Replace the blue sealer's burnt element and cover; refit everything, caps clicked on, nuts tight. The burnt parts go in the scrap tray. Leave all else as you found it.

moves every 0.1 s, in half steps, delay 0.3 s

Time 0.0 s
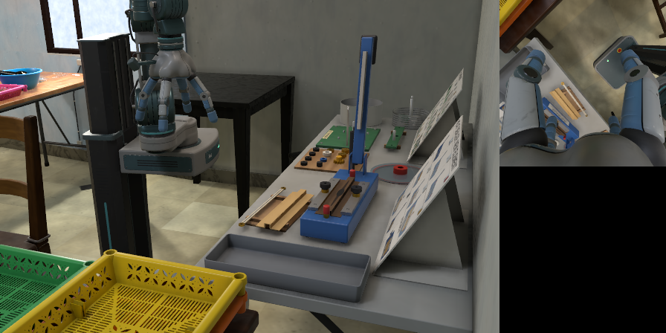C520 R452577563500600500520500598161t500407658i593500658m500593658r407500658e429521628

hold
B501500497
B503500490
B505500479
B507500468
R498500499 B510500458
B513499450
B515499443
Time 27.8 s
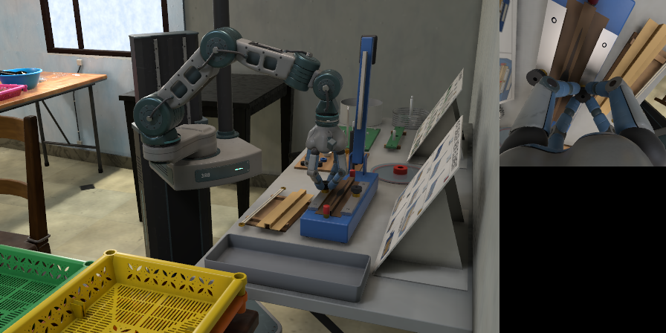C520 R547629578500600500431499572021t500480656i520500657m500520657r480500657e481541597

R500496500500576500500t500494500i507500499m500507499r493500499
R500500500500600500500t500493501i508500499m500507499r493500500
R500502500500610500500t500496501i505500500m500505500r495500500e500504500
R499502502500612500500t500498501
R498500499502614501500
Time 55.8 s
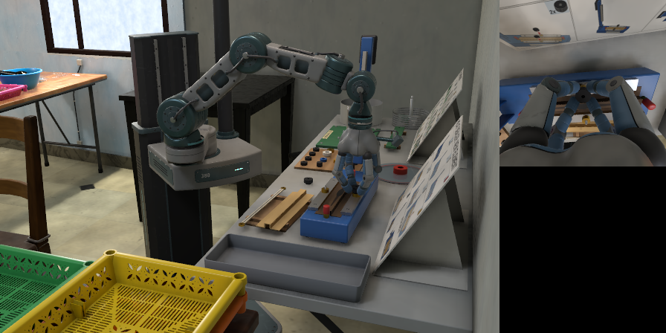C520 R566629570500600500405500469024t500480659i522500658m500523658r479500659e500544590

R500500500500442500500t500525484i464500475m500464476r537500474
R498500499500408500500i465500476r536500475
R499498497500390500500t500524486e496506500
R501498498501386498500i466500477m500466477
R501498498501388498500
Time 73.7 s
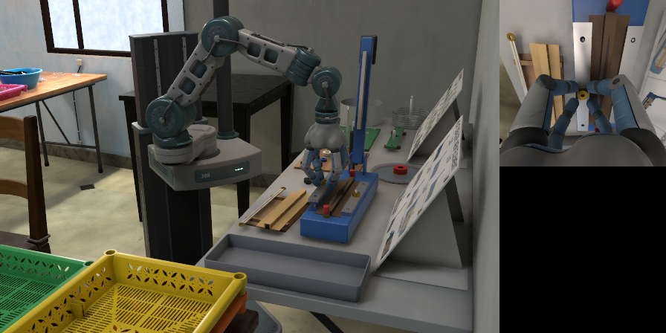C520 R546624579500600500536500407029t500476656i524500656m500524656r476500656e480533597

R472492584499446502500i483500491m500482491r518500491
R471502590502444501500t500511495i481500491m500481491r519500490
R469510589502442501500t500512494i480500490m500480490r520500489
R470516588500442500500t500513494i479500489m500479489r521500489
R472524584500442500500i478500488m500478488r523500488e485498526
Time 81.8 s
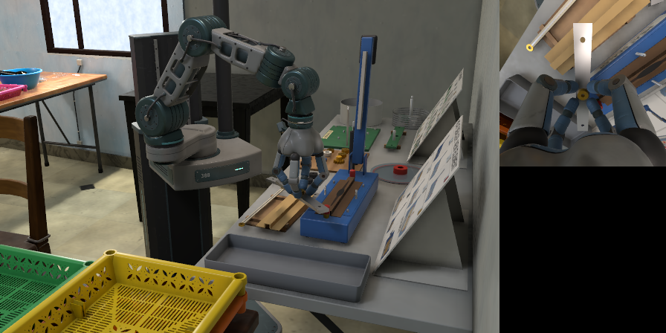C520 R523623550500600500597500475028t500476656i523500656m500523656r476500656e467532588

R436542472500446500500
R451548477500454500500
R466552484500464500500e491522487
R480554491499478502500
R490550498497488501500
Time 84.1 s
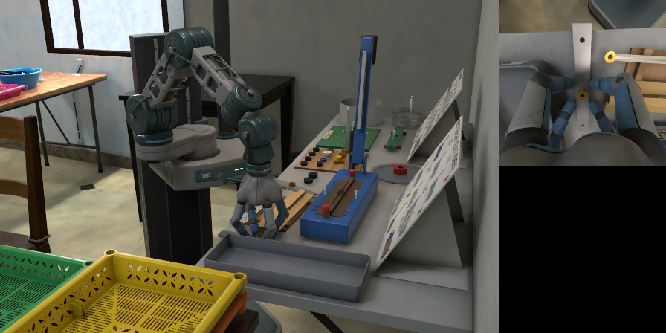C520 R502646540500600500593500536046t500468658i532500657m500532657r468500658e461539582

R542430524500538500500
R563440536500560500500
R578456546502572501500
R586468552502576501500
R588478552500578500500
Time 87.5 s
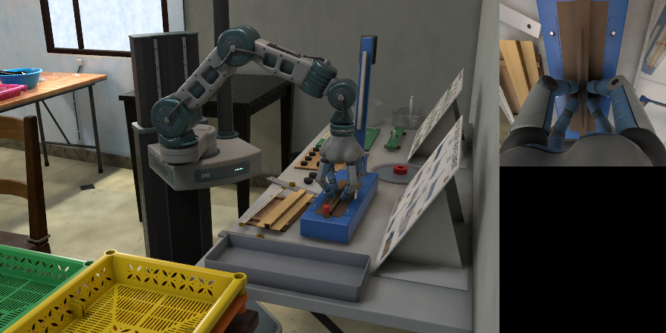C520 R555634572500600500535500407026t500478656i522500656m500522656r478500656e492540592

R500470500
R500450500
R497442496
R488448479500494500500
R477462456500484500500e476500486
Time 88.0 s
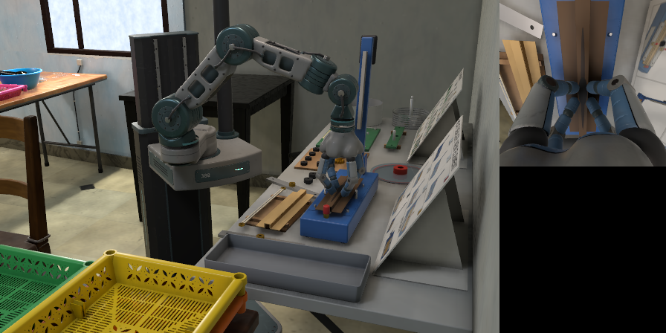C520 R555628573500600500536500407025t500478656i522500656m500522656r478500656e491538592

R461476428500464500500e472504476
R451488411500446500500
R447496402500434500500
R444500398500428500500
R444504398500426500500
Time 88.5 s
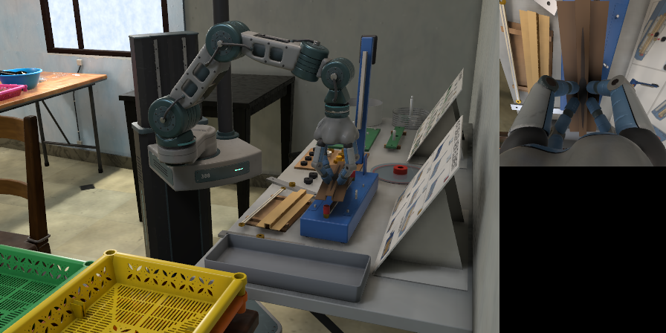C520 R548619559500600500557500418025t500478656i522500656m500522656r478500656e484537588

R446506399499426502500
R446510399497426501500
R445514401498426499500
R445522401500426500500
R448530405500428500500e490542447
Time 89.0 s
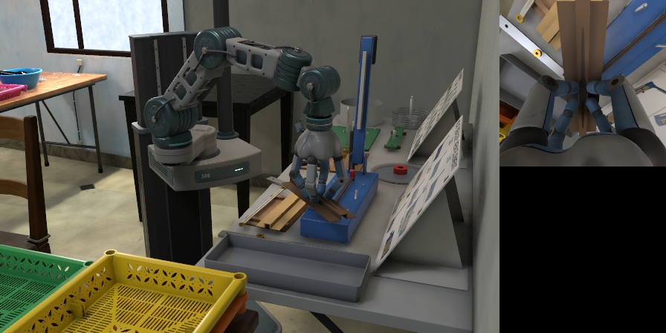C520 R533620532500600500596500472025t500478656i522500656m500522656r478500656e479540577

R454542414498436499500e490546451
R459552428498448499500
R476552453497468501500
R492544479497486501500
R500524496
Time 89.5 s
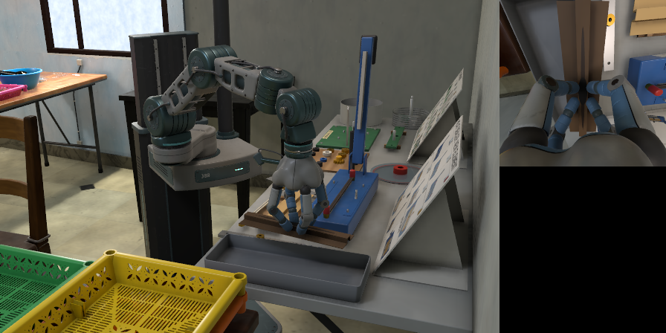C520 R520629508500600501595499532025t500478656i522500656m500522656r478500656e476551563

hold
R502500501498500499500
hold
hold
R500512500
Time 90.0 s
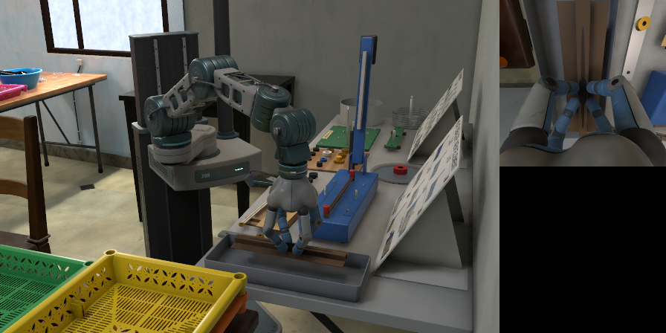C520 R519635505500600500592500538025t500478656i522500656m500522656r478500656e476554561

R502526501
R502540501
R502546501
R502540501
R500528500
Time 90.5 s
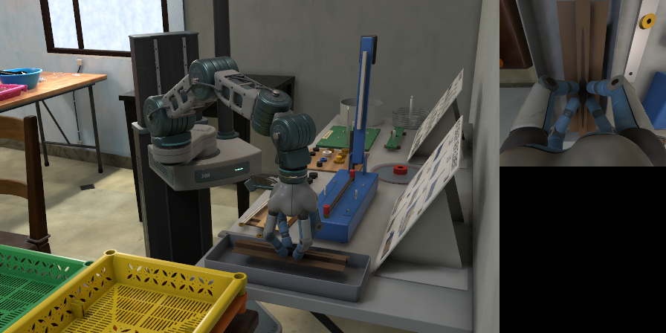C520 R519640505500600500592500538025t500478656i522500656m500522656r478500656e477555560

R500514500
hold
hold
Rt500509496i485500493m500485493r514500493
Rt500503499i495500498m500495498r505500498
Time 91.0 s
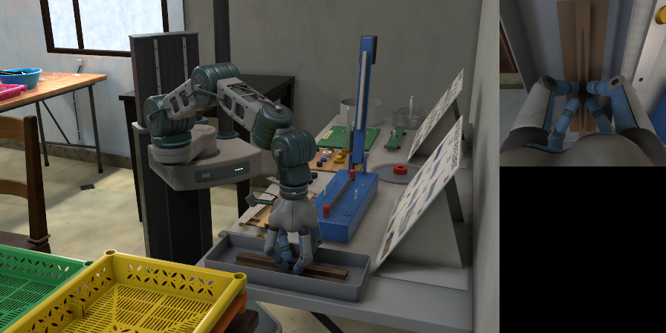C520 R519647505500600500592500538027t500478656i523500656m500523656r477500656e478558559

Rt500499500i501500500m500501500r499500500
Rt500497500i503500500m500503500r497500500
Rt500497500i503500500m500503500r497500500
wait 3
R500498500i501500500
R500490500
R500478500
R500460500t500499500r499500500
R501444503t500498501i501500501m500502501r498500501
R508424515t500497501i502500501r497500501e494472517
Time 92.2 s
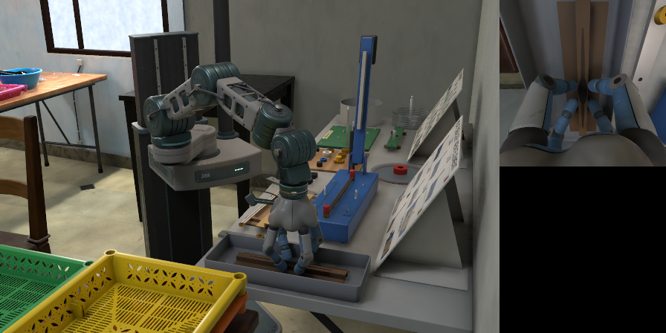C520 R519645505500600500592500538033t500474656i527500656m500526656r474500656e478557560

R520412532i502500501m500503501
R535422556500502500500
R547444578t500499500i501500500
R553466589502502501500i501500500r499500500
R556478593
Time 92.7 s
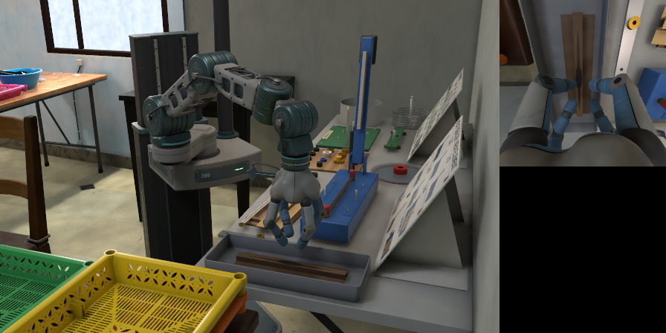C520 R522627510500600499593500538038t500471657i528500657m500528657r472500657e477548566

R558490593
R557500591502502501500e520492538
R547518575
R533532553
R518544528
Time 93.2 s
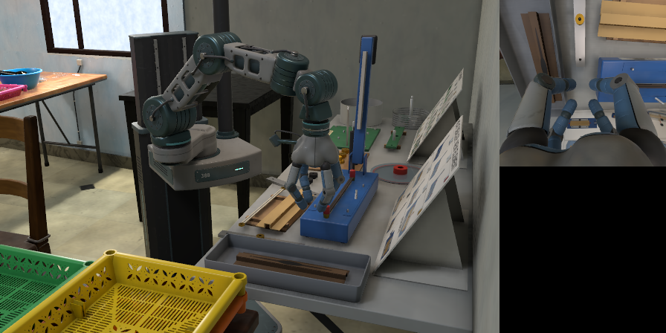C520 R536620534500600500593500536040t500471657i529500657m500529657r471500657e481541578

R506548511
R499534502
hold
hold
hold
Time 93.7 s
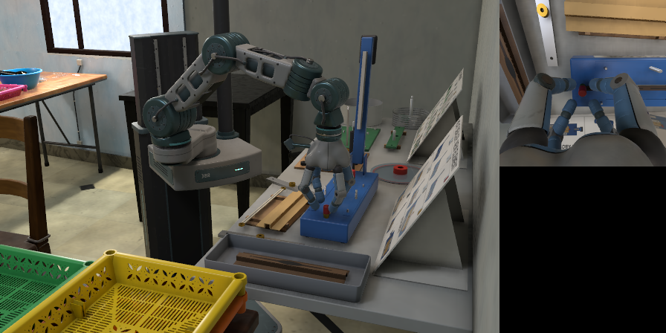C520 R542630544499600500593500536040t500471657i529500657m500529657r471500657e484544580

Rt500504500i495500500m500495500r504500500
hold
R501500498t500504500m500495500r504500500
Rt500504500i495500500m500495500r504500500
Rt500504500i495500500m500495500r504500500
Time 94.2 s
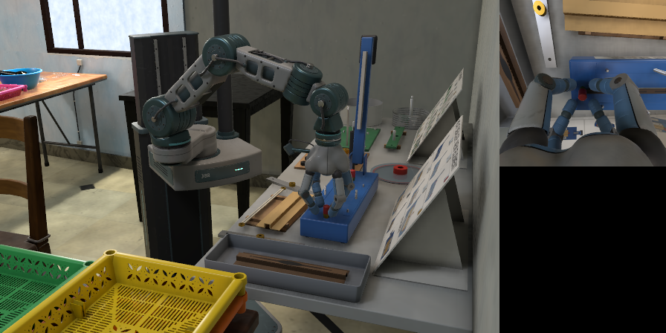C520 R542631544500600500593500536034t500474657i526500657m500526657r473500657e484544580

Rt500504500m500495500r504500500
Rt500505500i495500500m500495500r504500500
Rt500505500i495500500m500495500r504500500
Rt500505500i495500500m500495500r504500500
Rt500505500i495500500m500495500r504500500
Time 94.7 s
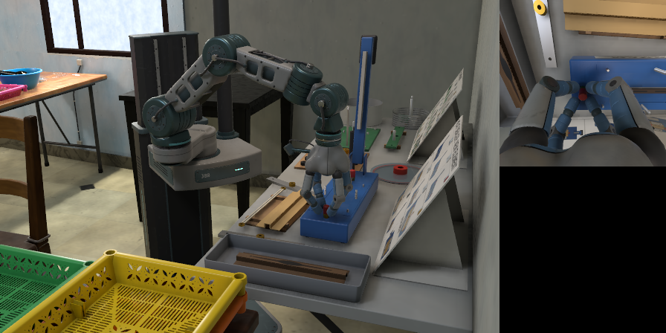C520 R542631543500600500593500536021t500480657i520500657m500519657r479500657e484544580

Rt500505500i495500500m500500499r504500500
Rt500499500i500500499m500500499r504500500
Rt500502499i498500499m500497499r501500500
Rt500512494i482500491m500481491r515500492
Rt500521488i468500480m500468480r528500481
Rt500520488r528500481
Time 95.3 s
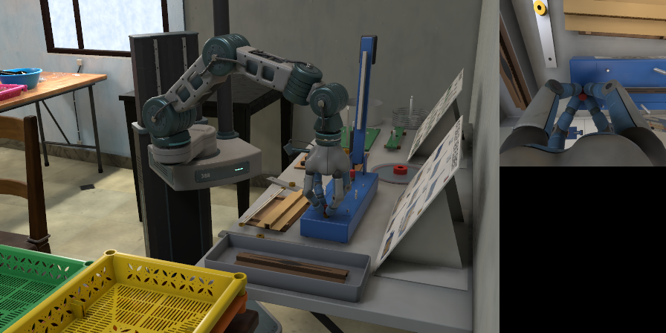C520 R542631543500600500593500536014t500484658i516500658m500517658r484500658e484544580

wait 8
R500494500t500520488i469500478m500468478r529500480
R500488500t500522486i466500475m500465475r532500477
R502482501t500525484i463500471m500461471r536500473
R500482500t500524485i464500473m500462472r535500474
R500484500t500518490i471500481m500469480r528500482
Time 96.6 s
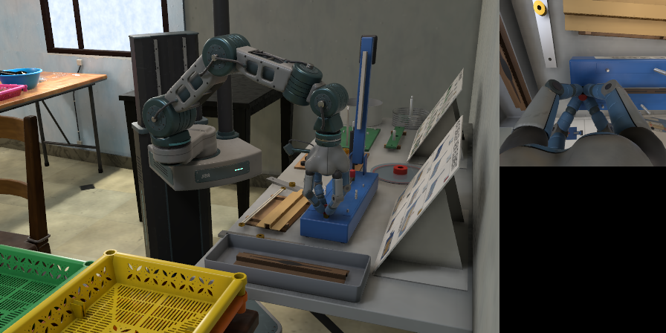C520 R542630543500600500593500536010t500487657i514500657m500515657r485500657e484543580

R500482500i472501481r527501482
R500488500
hold
hold
R481500507
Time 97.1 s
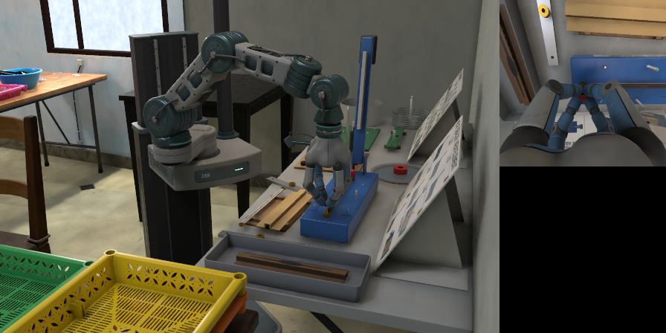C520 R543625543500600500593500536010t500487657i513500657m500515658r485500657e484542581

R465504514
R455514521
R456528519
R472538513
R489538504
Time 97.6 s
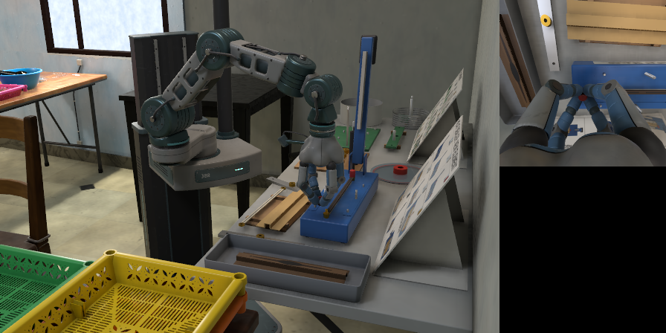C520 R536627546500600500593500536010t500487657i513500657m500515658r485500657e479540583

R500524500i472501481r528501481
Ri472501481r528501481
Rt500519489i470501480m500467478r529501480
R500502500t500518490i472501481m500469479r528501481
Rt500514493i478501487m500476486r522501487
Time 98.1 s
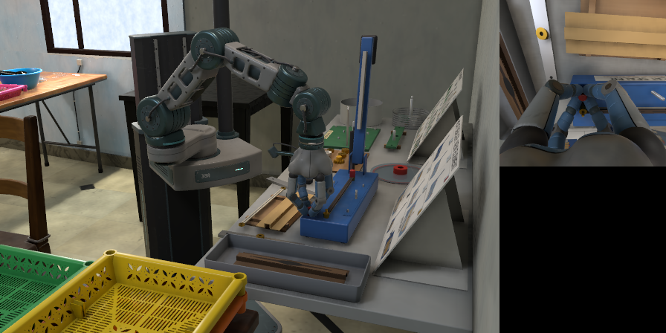C520 R533634548500600500593500536010t500487657i513500657m500515658r485500657e477540583

Rt500505498i492500496m500491496r508500496
Rt500499500i501500500m500501500r499500500
Rt500497500i503500500m500503500r497500500
Rt500495500i505500500m500505500r495500500
Rt500488499i512500499m500511499r489500499
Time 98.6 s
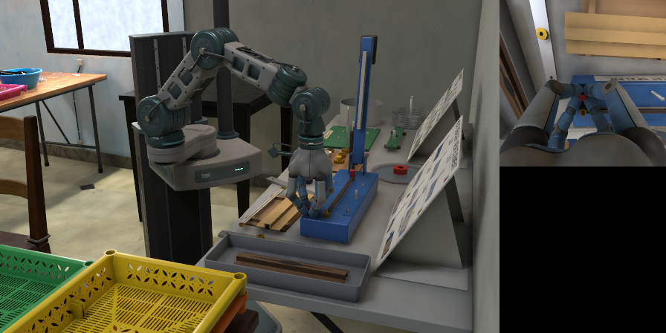C520 R533634548500600500593500536012t500486657i515500658m500516658r484500657e477540583

Rt500490500i511500500m500512499r490500500
Ri507500500m500511499r494500500
R500496500m500504500r499500501
R500480500m500499501
R504460502m500497501
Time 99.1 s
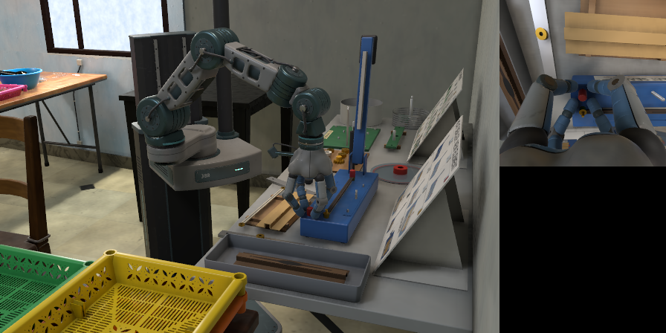C520 R533634548500600500593500536036t500474657i526500657m500528657r473500657e477540583

R512446517
R524442538e499486522
R541452563503500499500e506490525
R551466579e516494527
R558482587503500499500e527496528
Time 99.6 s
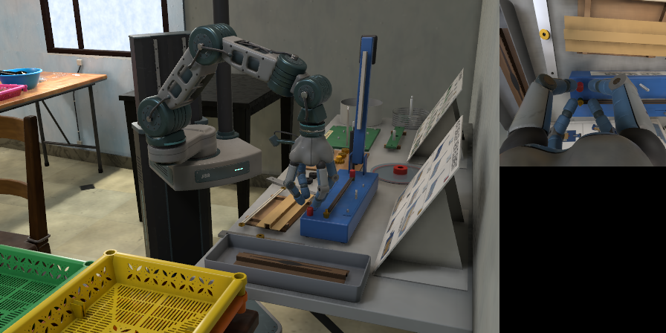C520 R535623551500600500593500536035t500473657i526500657m500527658r474500658e476537586

R559490590503500499500
R558494589505498498500
R557498591
R558502589504500497500
R559506590504500497500
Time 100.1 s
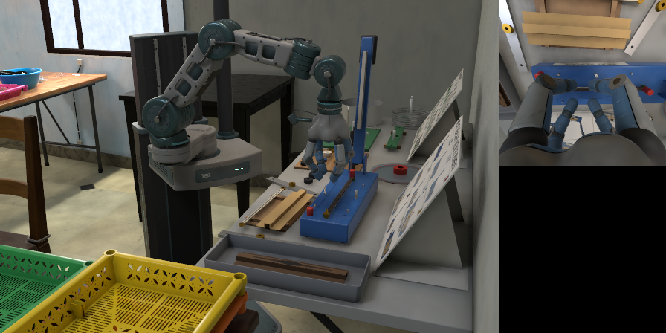C520 R550618574501600503593498536035t500473657i526500657m500527658r474500658e482536593

R558510589505500498500
R555516585
R545526570
R532534550
R517544526
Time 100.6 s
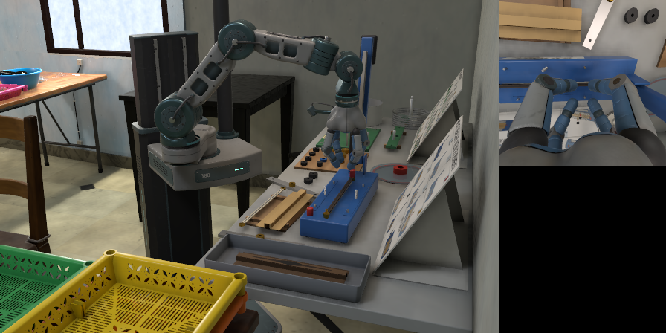C520 R565620598502600506593496536035t500473657i526500657m500527658r474500658e494537600

R505548509
R500532500
R498512499
hold
hold
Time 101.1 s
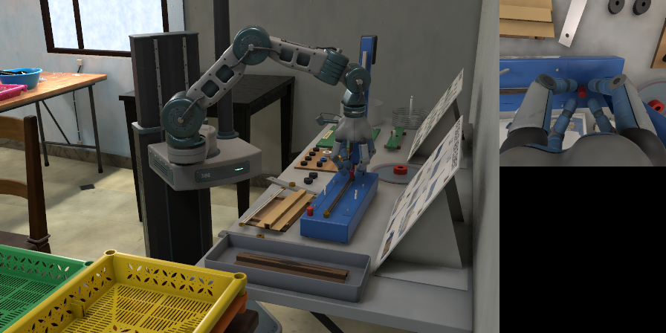C520 R570630605502600506593496536035t500473657i526500657m500527658r474500658e500541603

Rt500504500i496500500m500495500r505500500
hold
Rt500504500i495500500m500495500r505500500
Rt500504500i495500500m500495500r505500500
Rt500504500i495500500m500495500r505500500
Rt500504500i495500500m500495500r505500500
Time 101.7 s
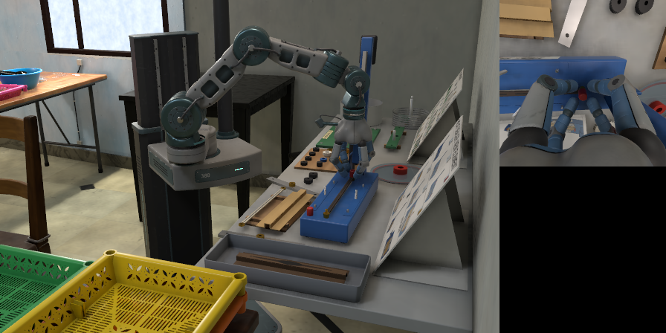C520 R570631605503600506593495536027t500477657i523500657m500523658r478500658e500541603

Rt500504500i495500500m500494500r506500500
Rt500504500i495500500m500494500r506500500
Rt500504500i495500500m500500499r501500499
Rt500504500i500500499m500500499r500500499
Rt500504498i491500496m500489495r511500495
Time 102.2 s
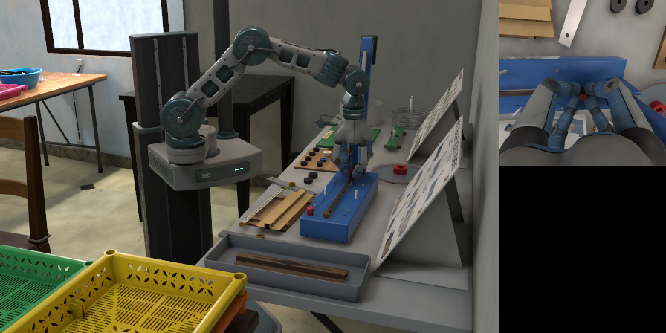C520 R570631605503600506593495536016t500483657i517500658m500517658r484500658e500541603

Rt500513492i477500486m500473485r527500485
Rt500518488i470500480m500466479r533500479
hold
Rt500516490
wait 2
R500494500
R500488500e495504497
R500482500t500517490i469501479m500466477r533501478
R498482499t500518489i467501477m500464475r534501476
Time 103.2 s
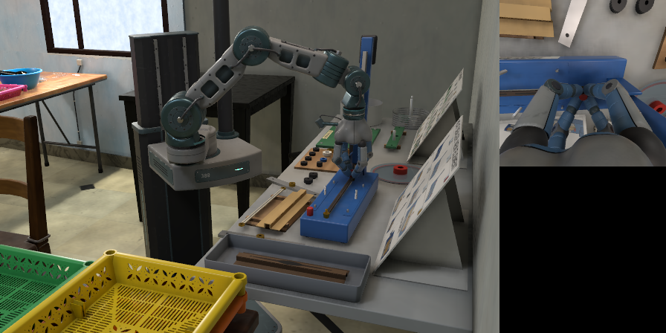C520 R570631605503600506593495536010t500487656i514500657m500515658r486500658e500541603

R500482500i467501477r534501476
R500482500i467501477r534501476
R500488500
hold
hold
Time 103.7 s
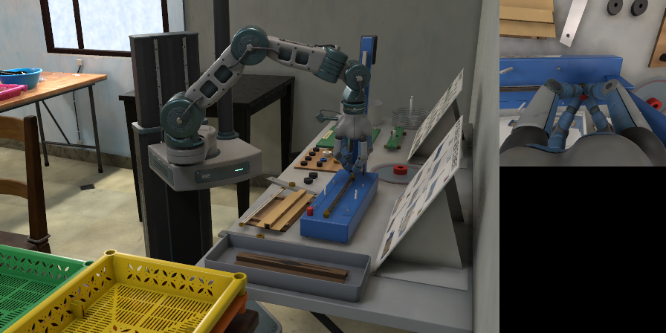C520 R570626605503600506593495536010t500487655i514500657m500515658r486500658e499540603

hold
R486492491i467501477r534501476
R470486479i467501477r534501476
R444490458i467501477m500464474r534501476
R426504445i467502477r534502476
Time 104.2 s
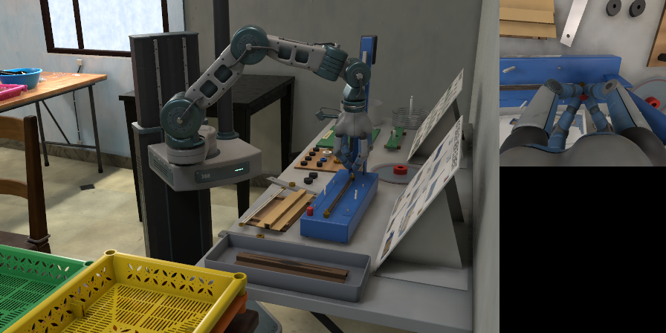C520 R569625604503600506593495536010t500487655i514500657m500515658r486500658e498540602

R429522449i467502477r534502476
R445536461t500517490i467502477r534502476
R470542479i467502477r534502476
R488540492i467502477r534502476
R498524499i467502477r534502476
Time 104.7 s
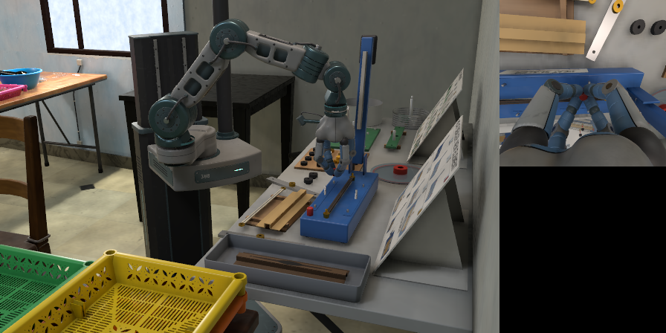C520 R553628593503600506593495536010t500487655i514500657m500515658r486500658e485536599

Ri467502477r534502476
R502502501t500518489i466502475m500462472r536502474
Rt500520488i464502473m500461470r537502472
Rt500515491i472502481m500469479r529502480
Rt500505498i490501495m500489495r511501495
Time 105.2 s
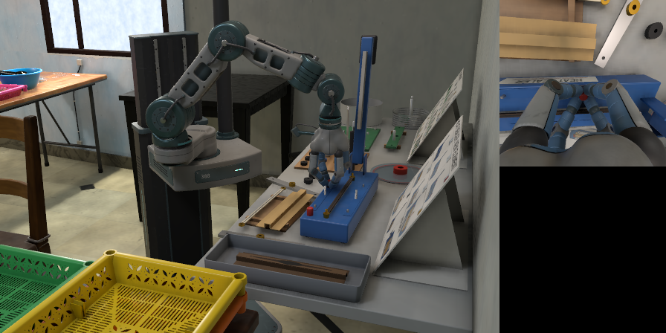C520 R552633592503600506593495536010t500487655i514500657m500515658r486500658e486537598

Rt500499500i501500500m500501500r499500500
Rt500497500i503500500m500503500r497500500
Rt500495500i505500500m500505500r495500500
Rt500488501i511500500m500512499r487500500
Ri510500500m500510499r485500500
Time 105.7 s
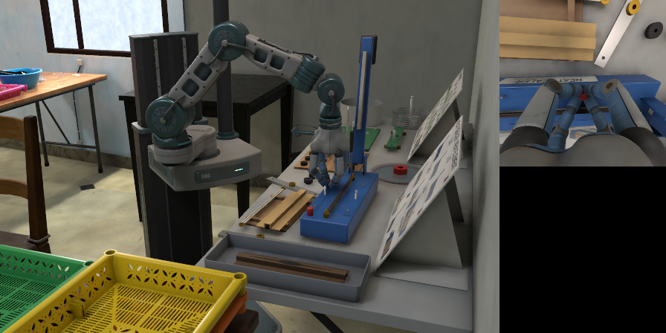C520 R552633592503600506593495536014t500485656i517500658m500517659r484500658e486537598

Rt500494501i506500500m500506499r485500500
Rm500501500r496500500
Rr501500500
R500496500r504500500
R500480500
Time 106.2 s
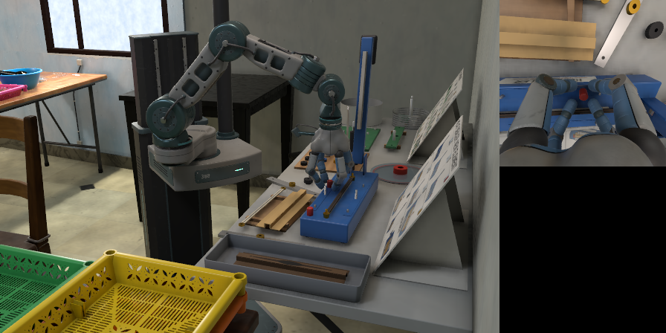C520 R552633592503600506593495536035t500474657i527500657m500527657r470500657e486537598

R501462498500506500500
R502450490501538503500
R507448477499576506500
R509464462498602508500e502500490
R513480453497612507500e511512485
